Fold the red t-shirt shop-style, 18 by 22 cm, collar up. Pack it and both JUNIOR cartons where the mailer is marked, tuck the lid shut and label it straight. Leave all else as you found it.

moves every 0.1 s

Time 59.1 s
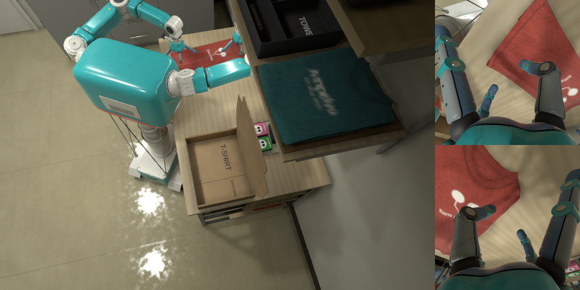C567 R531784519500600500522500402055t500466623i596500609m500534623r406500610e542733447 L449785506500600500478500598055t500534623i595500609m500466623r404500608e382728536

R487496490500511500500 L503496524500511500500
R484495489500513500500 L503496529500514500500
R483496488500515500500 L503496531500516499500
R482496488500517500500 L503497531501516499500
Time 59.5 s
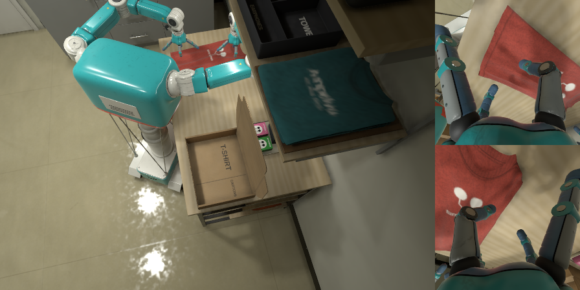C567 R525783515500600500503500400055t500466623i596500609m500534623r406500610e543732445 L451783518500600499498501600055t500534623i595500609m500466623r404500608e380728537

R482496488500517500500 L504497530501516500500
R482497490500516500500 L504497527500517500500
R482498492500516500500 L504497524500517500500
R482497493500517500500 L503498523500516500500
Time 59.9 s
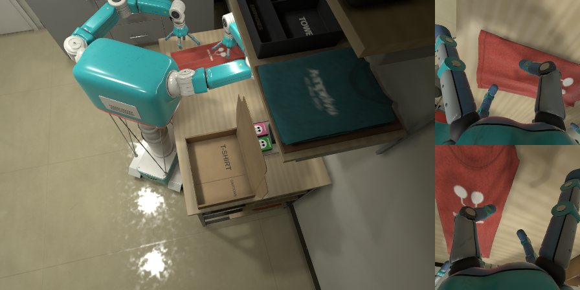C567 R517782511500600500477500403055t500466623i596500609m500534623r406500610e543731443 L453783530500600500523500597055t500534623i595500609m500466623r404500608e380729538

R483497494500517500500 L504498520501516500500
R483498496500516500500 L504498517501517500500
R483499497500516500500 L504499515500517500500
R484500497500517500500 L504500514500517500500
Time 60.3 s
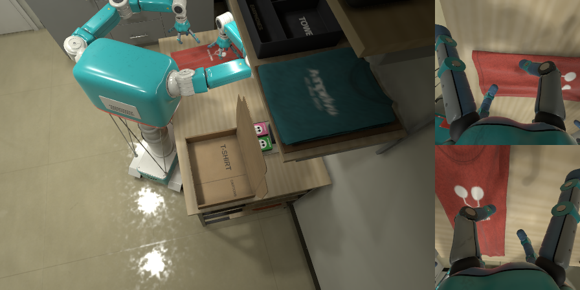C567 R510782509500600500457500410055t500466623i596500609m500534623r406500610e543731445 L454783538500600500543500590055t500534623i595500609m500466623r404500608e381729537

R485500498500517500500e498497506 L504500513500516500500
R484500498500516500500 L504500513500516500500
R484500498500516500500 L503500512500517499500
R485501499500516501500 L503500510501517499500
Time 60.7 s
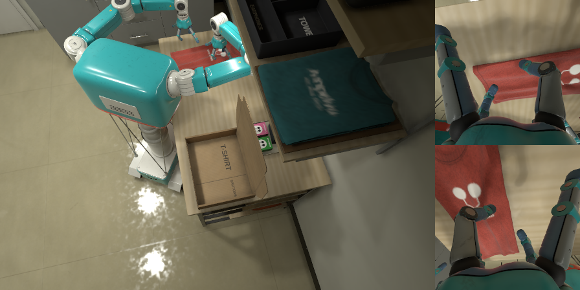C567 R503783509500600500436500423055t500466623i596500609m500534623r406500610e542730448 L456783544500600499564501577055t500534623i595500609m500466623r404500608e384731535

R486501499500516500500 L503501508501516500500
R487501499500515500500 L504502506500514500500
R489501500500513500500 L503502505500512500500
R492501500500510500500 L502501503500510500500
